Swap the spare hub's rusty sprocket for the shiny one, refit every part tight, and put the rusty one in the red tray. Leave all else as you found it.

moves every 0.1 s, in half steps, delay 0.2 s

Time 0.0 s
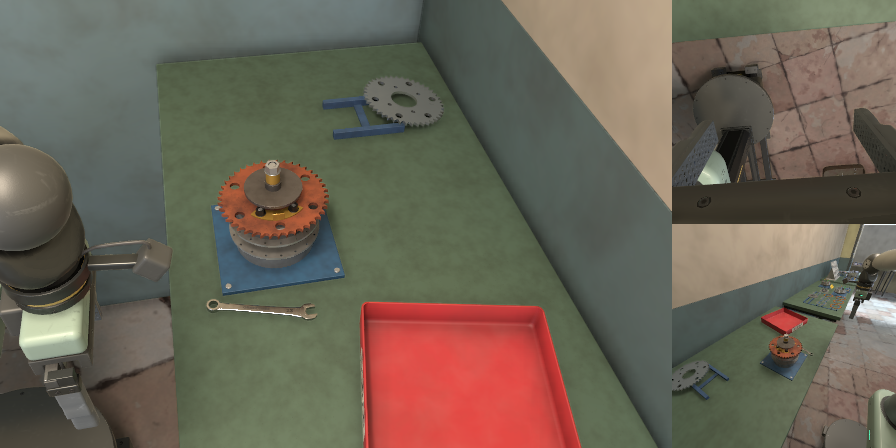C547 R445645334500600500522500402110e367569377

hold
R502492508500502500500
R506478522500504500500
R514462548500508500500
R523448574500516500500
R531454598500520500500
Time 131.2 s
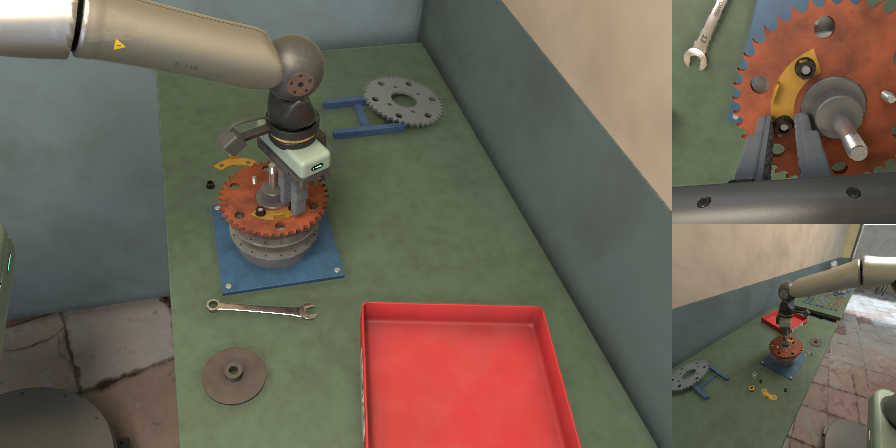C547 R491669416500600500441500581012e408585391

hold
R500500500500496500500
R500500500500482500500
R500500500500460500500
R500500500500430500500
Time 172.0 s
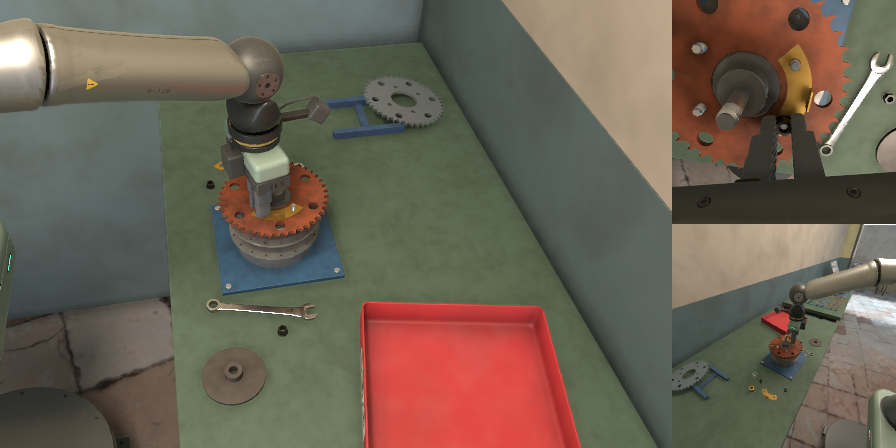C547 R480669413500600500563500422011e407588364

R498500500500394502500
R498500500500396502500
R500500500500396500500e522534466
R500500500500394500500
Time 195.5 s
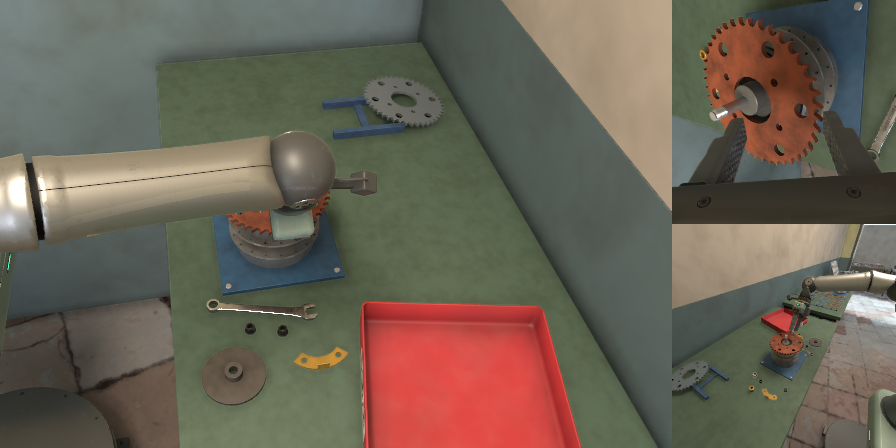C547 R487660406490587548518549415062e409599345

R498504508448500489500
R498502506456500490500
R500500504466500492500e498482544
R500500502478500494500
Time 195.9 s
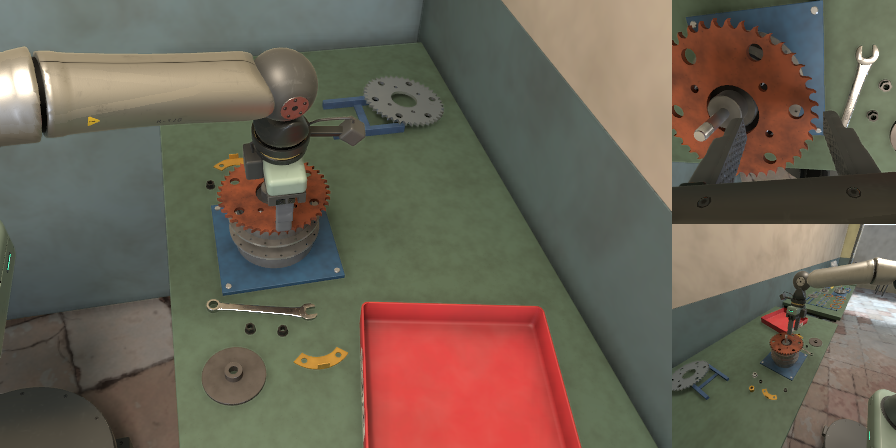C547 R487661408497599511521512403062e408589362

R498500502488500496500
hold
R500500500
hold
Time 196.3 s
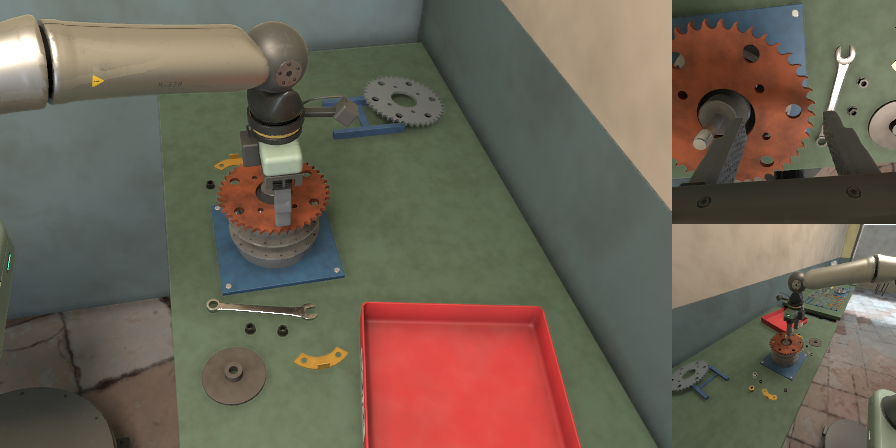C547 R487661408501600500521500402062e407587366

hold
R500502500
hold
Re506492498
Re508484498
R500502500e508480498
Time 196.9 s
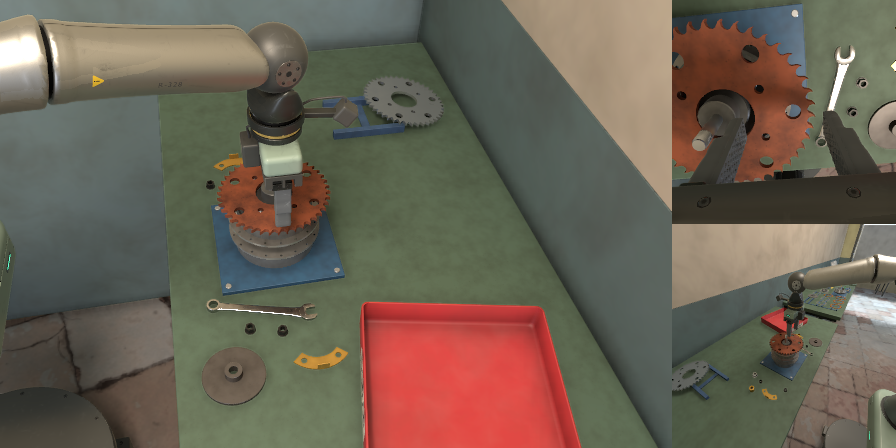C547 R487661408501600500521500402062e408587366

Re510478498
Re510472496
Re512470498
Re512470498
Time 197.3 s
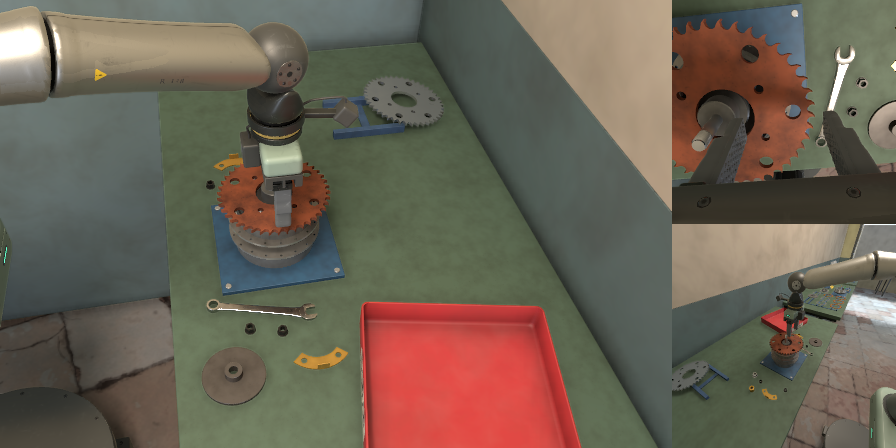C547 R487661408500600500521500402062e409582365

Re514472496
R500500500500500500500e514472496
Re514472498
Re514472498
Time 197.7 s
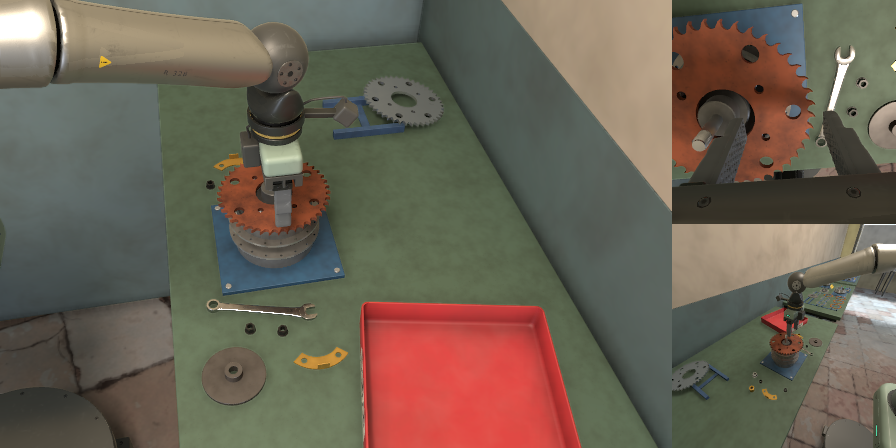C547 R487661408500600500521500402062e412575364

R500500500e512474498
Re510478500
Re508484500
R500498500e506488498
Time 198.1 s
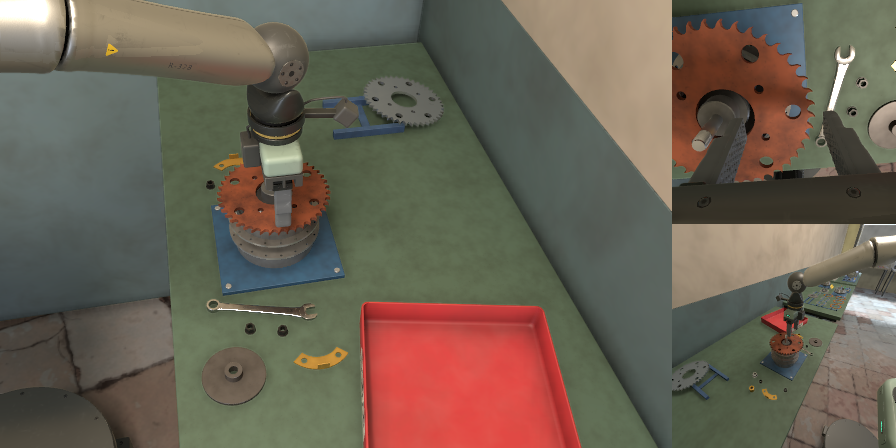C547 R487661408500600500521500402062e415569364

Re504492498
hold
hold
hold
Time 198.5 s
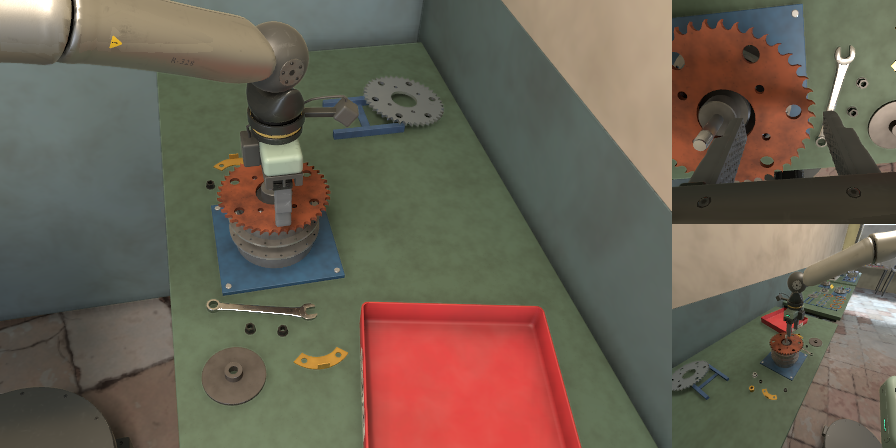C547 R487661408500600500521500402062e416568364

hold
R500506500
R500514500
R500526500500500502500
R500532500
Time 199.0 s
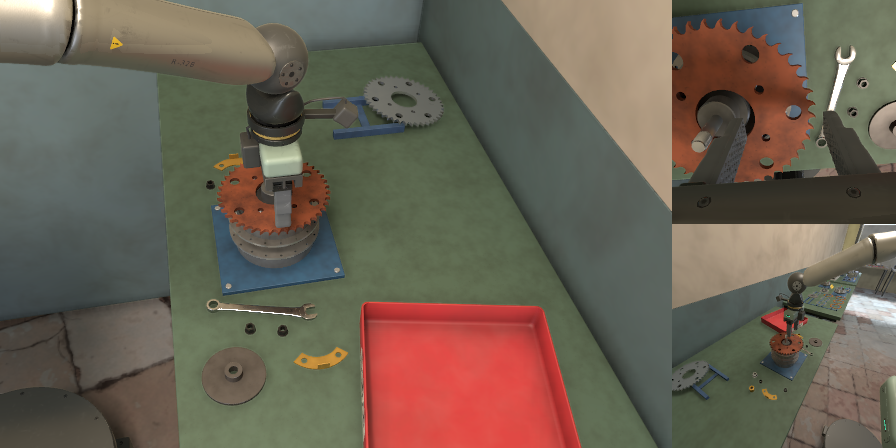C547 R487663408500600500521500402062e416568364

R502528500
R500518500
R500508502
R500502502500500500460
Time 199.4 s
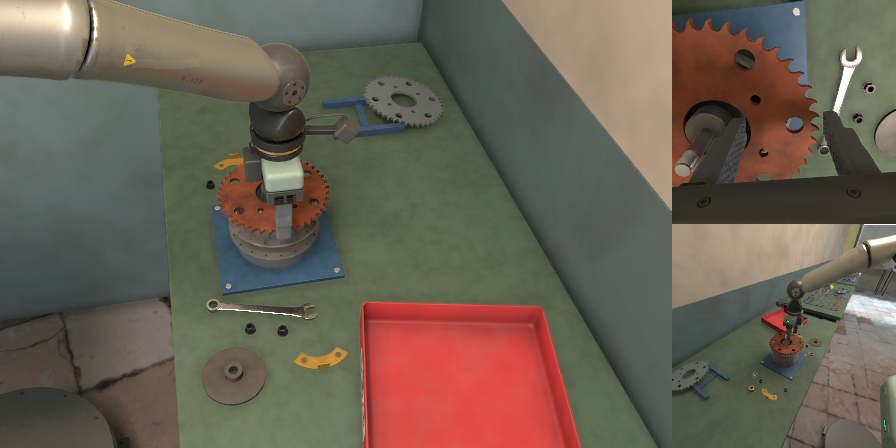C547 R487668408499600500521500402062e419570364

R500500500500500500460
R500498500500500500460
R500498500500500500490
R500498500500500500490
R500488500500500500490
R500476500
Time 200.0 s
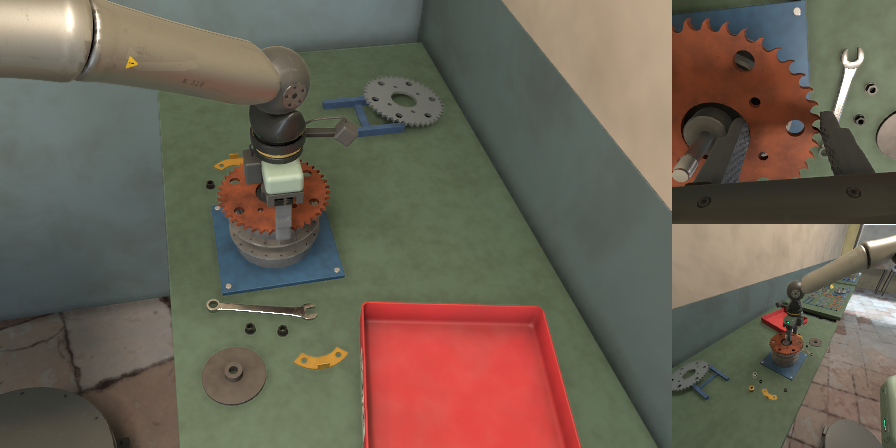C547 R487669408499600500521500402057e419571364

R500454502
R500438502
R500428500e478480494
R502434500502502500500
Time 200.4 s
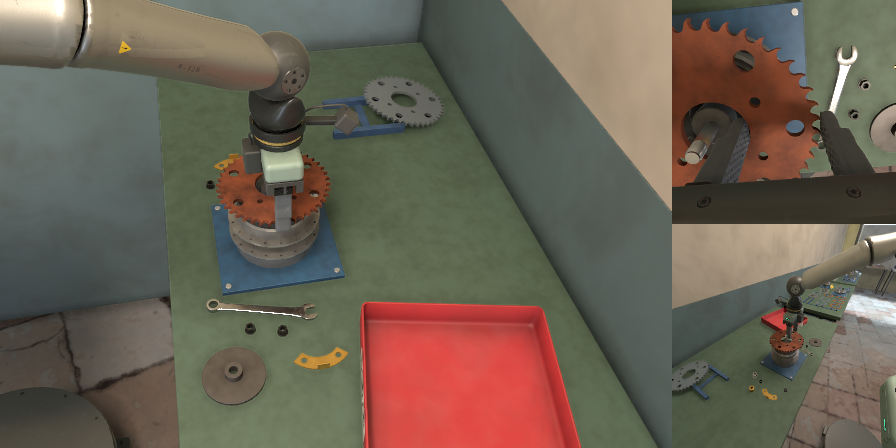C547 R487661408500600499521499402057e416567365

R510454490502506500500
R518474478502512500500
R532488460504520500500
R541494446504528500500
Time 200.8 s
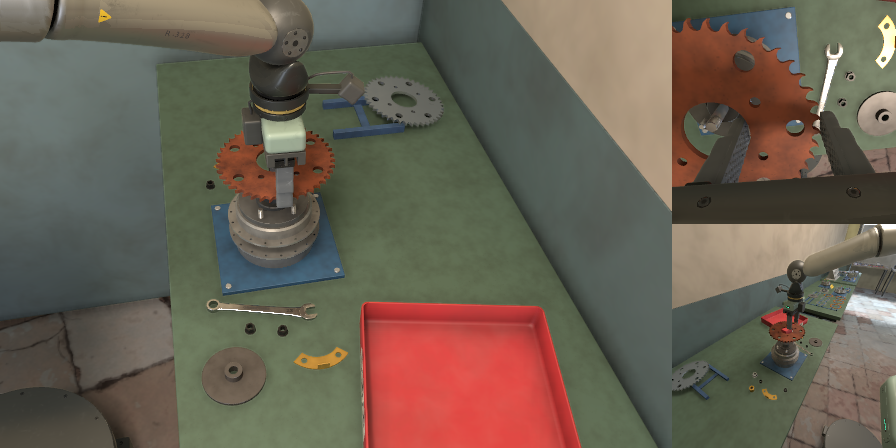C547 R489651406500600498516498401057e413565365

R551496435502534500500
R555496431502536500500
R557496429502538500500e526534480
R557496427502538498500
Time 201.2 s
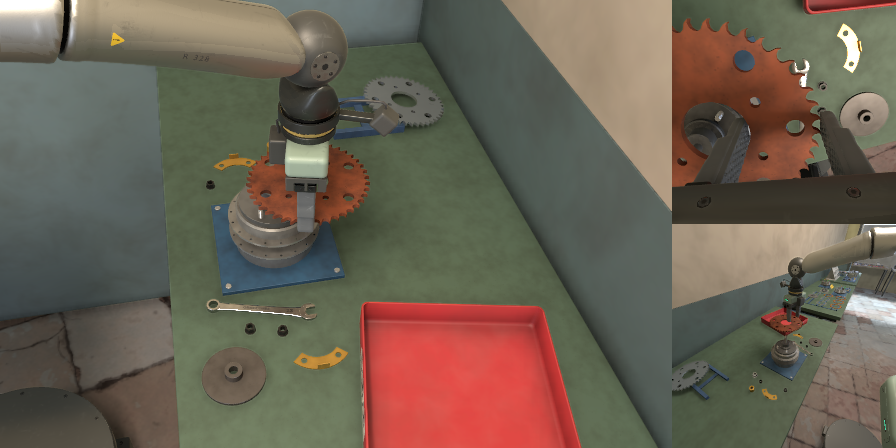C547 R500651392499600499492499400057e418570363

R557504427502538498500
R555514431504536498500
R557532429504536498500
R557548429502538498500
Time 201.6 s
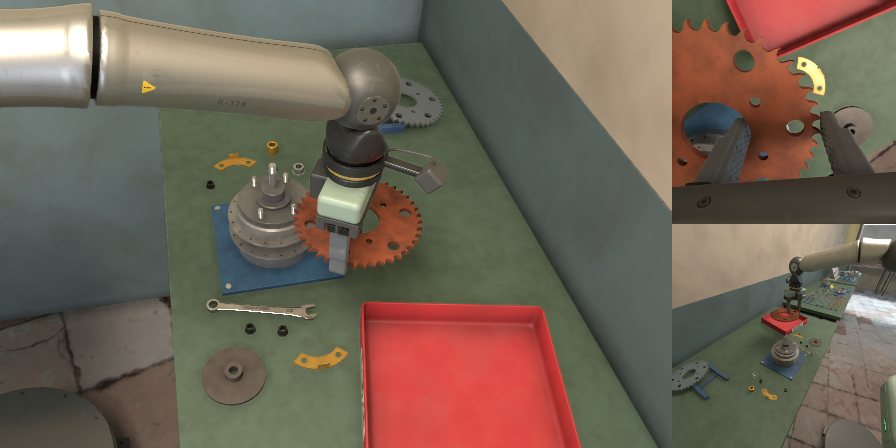C547 R512653376499600499463499407057e425579360

R557560429502538498500
R557564431502536498500
R551564435502532498500
R545558448502528498500
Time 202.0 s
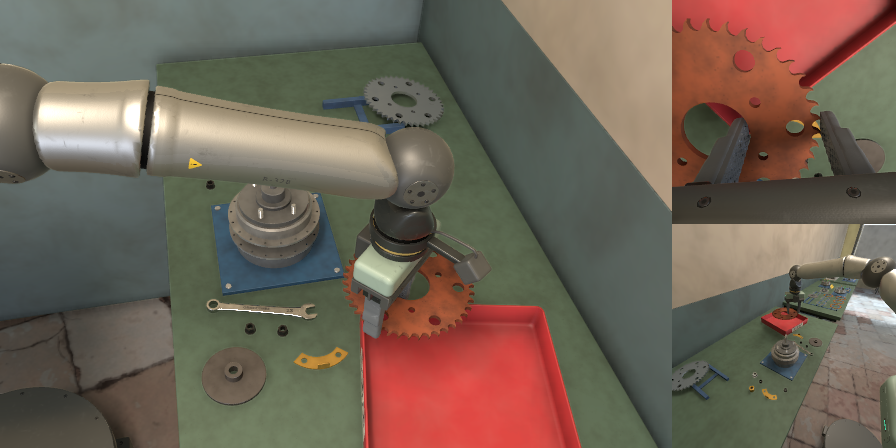C547 R525666360499600499438499422057e436596360

R532540462502520498500
R520524478502512496500
R510506490
hold
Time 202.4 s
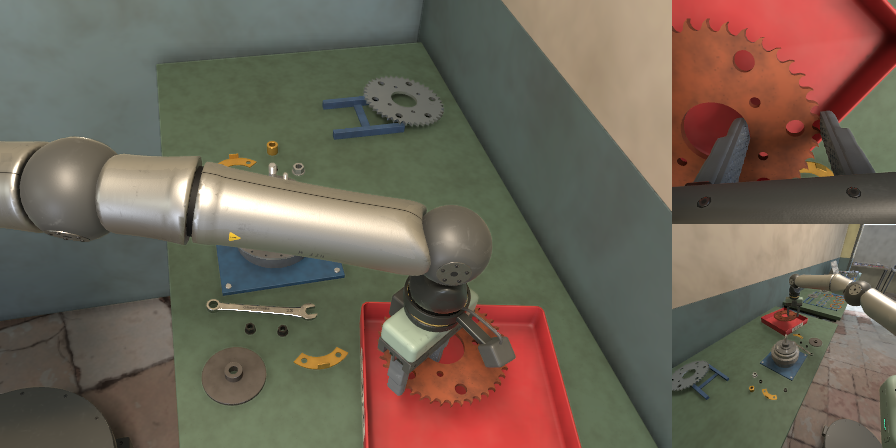C547 R532677351499600499426499433057e443613362

R502494502
hold
hold
hold
R502492500504500496500
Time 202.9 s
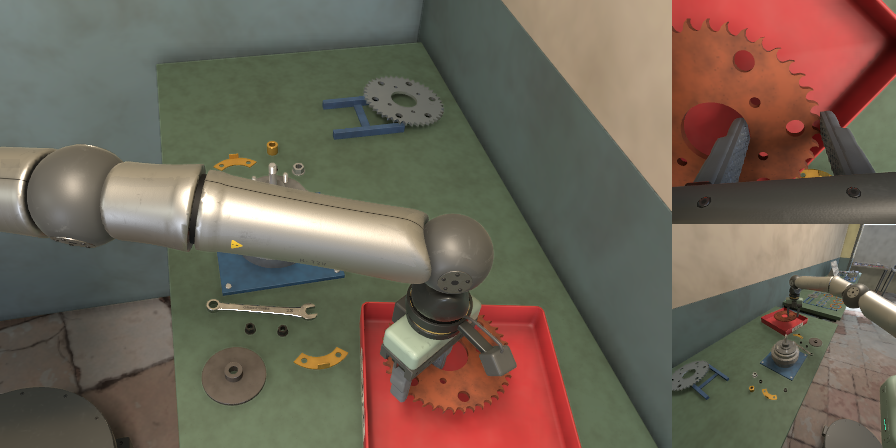C547 R532678351499600499426499433057e443614362

hold
R502492500
hold
hold
hold
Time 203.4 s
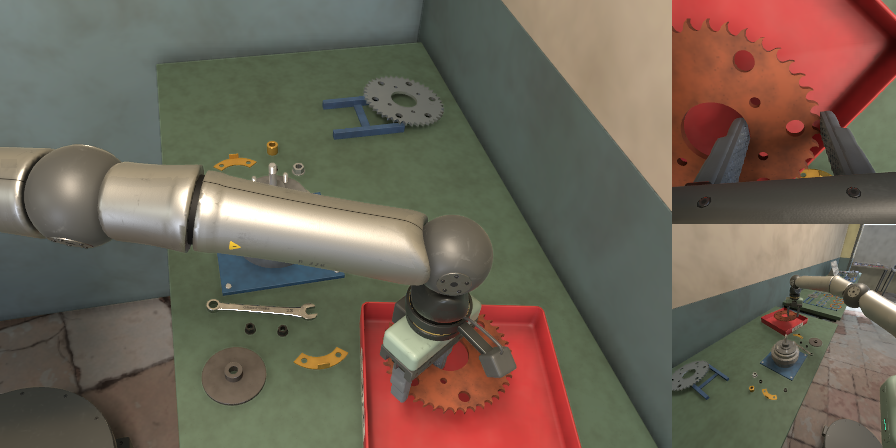C547 R532677351500600500426500433057e443614362

R502502500
R502512500
R500528500
R500540500
R500548500
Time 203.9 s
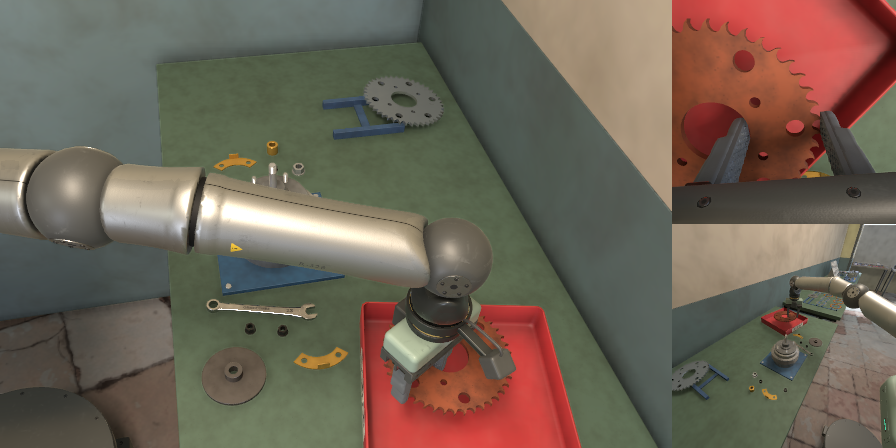C547 R533680351500600500426500433057e443615361

R502548500
R500538500
R500528500
R502514500
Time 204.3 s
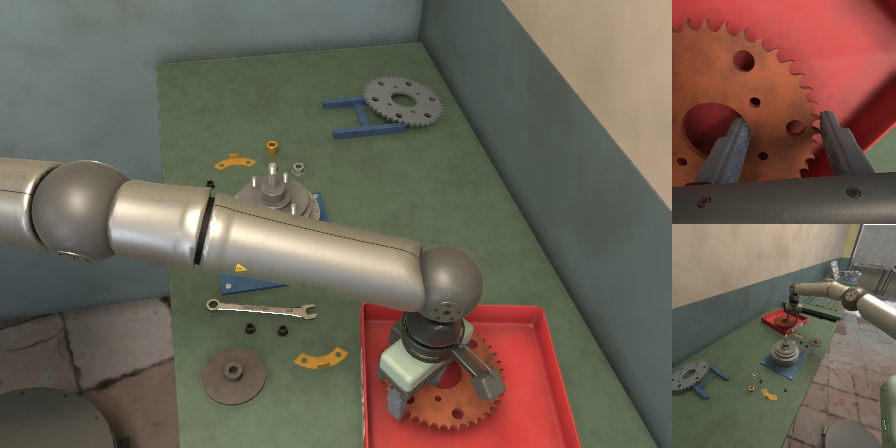C547 R532692351500600500426500433057e444620361

R502504500
hold
hold
hold
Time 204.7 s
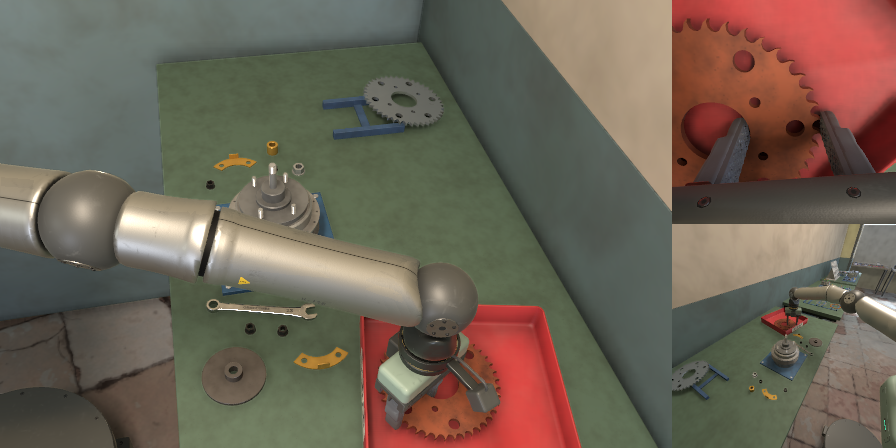C547 R532696351500600500426500433057e444621361

R502500502500500500510
hold
hold
hold
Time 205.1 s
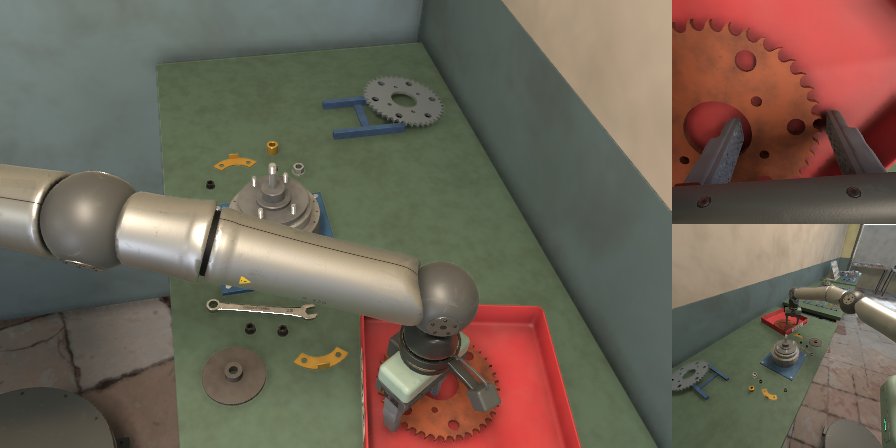C547 R533695351499600500426499433067e444622362

R498494500
R500482500e494492494
R500460500e496486496
R500440500
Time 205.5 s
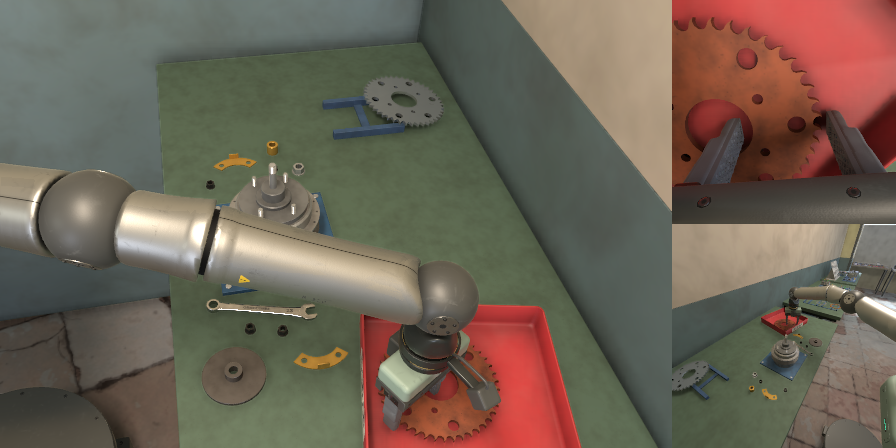C547 R533693351500600500426500433067e444621361

R498430506500498500500
R498442520498494498500
R498462542496488498500
R497482568496482496500
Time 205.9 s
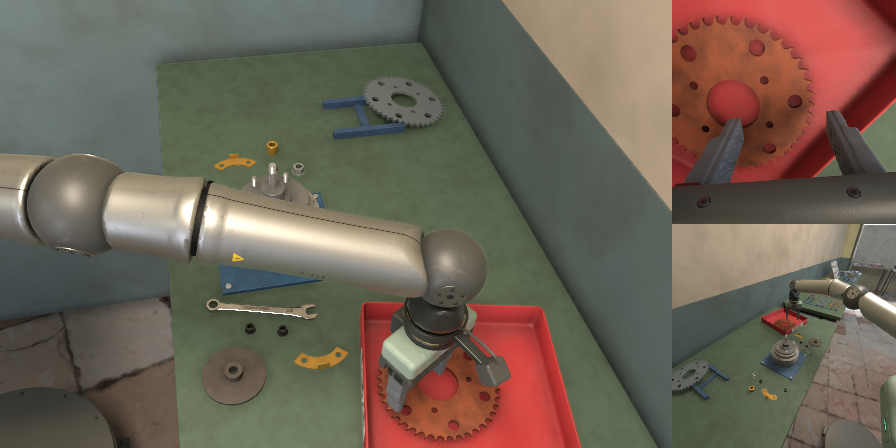C547 R532680353501600500427500432067e442613361

R497494590496476494500
R497498606494472494500
R497500614494470492500e494462532
R495500616496468492500e494468532
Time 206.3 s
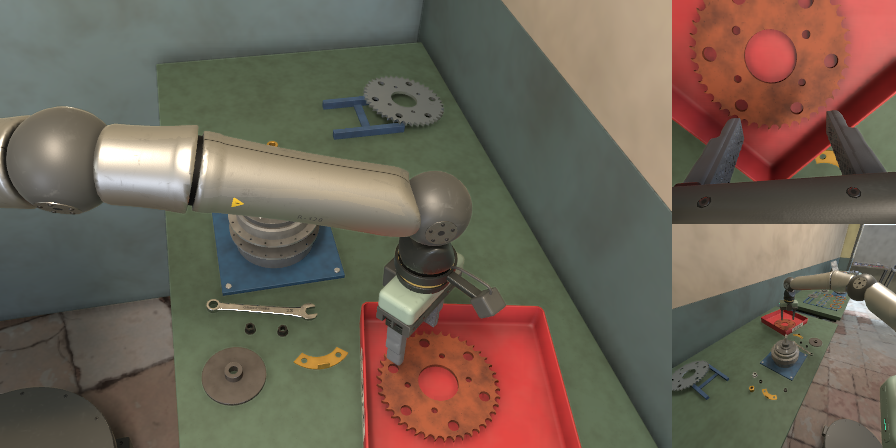C547 R532678371505600496440500420067e440602367

R495498612496470492500e496474538
R497500616496470490500e498478544
R497500616496468490500e498484546
R497498614498468490500e502490546
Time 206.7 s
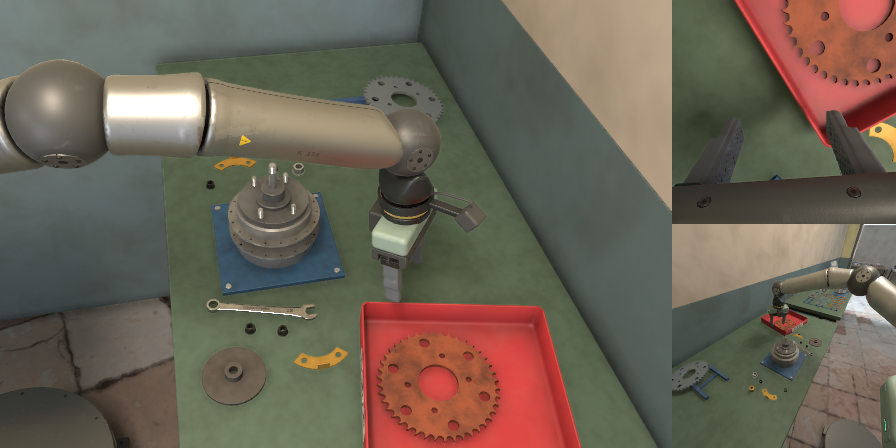C547 R531678397513599494460500408067e440596375

R497500616498470490500e502494548
R497500616498470490500
R495500618498470490500
R495500616500468490500
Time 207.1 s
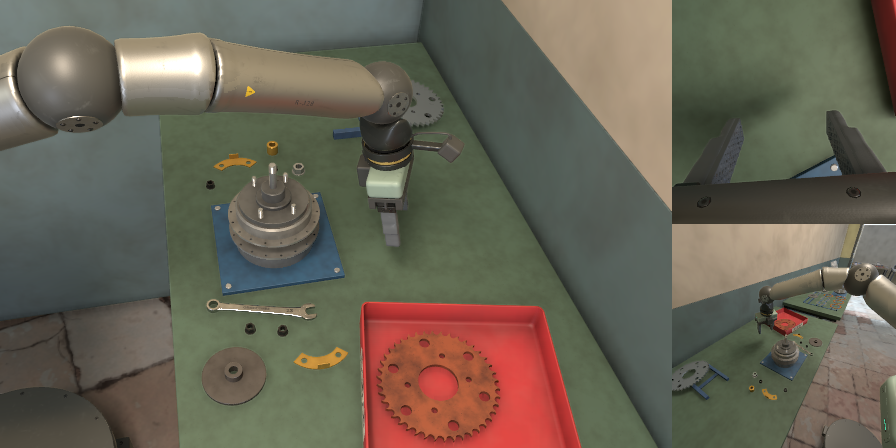C547 R530678422521598496483500401067e440595386

R495500616500468490500
R497498616500470490500e505516550
R497498620502470490500
R497500618504470490500
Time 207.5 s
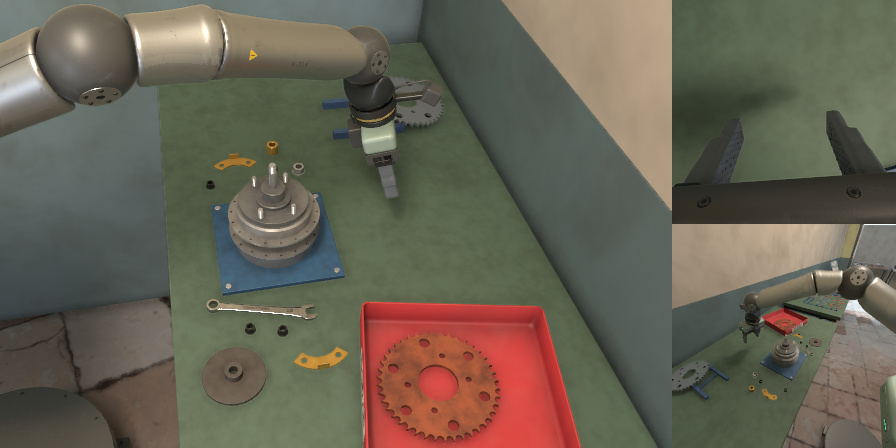C547 R529678448529596501507499400067e441597398

R495500618502468490500
R495498618502468490500
R495500618504470490500
R495500618506470490500
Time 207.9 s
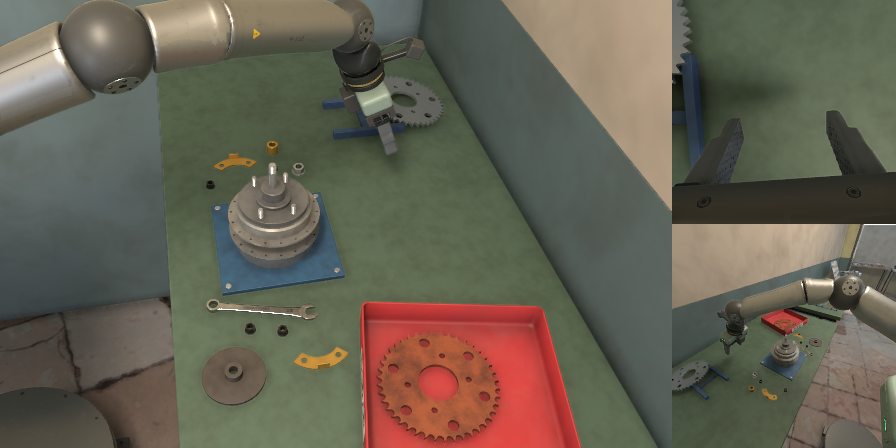C547 R528677474534593511530500405067e441603411

R495498614506470490500
R495500602504474492500
R497506578504480494500
R499514552504486494500
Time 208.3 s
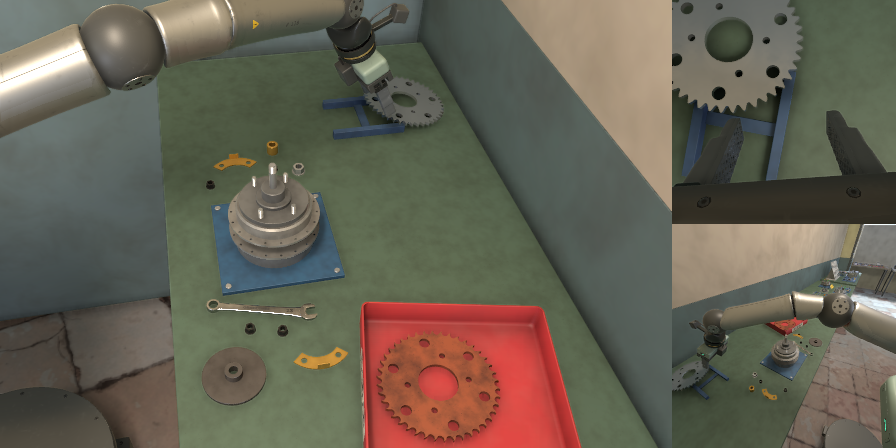C547 R527677499537590522550500414067e439613426

R500514526502492496500
R500508510
hold
hold
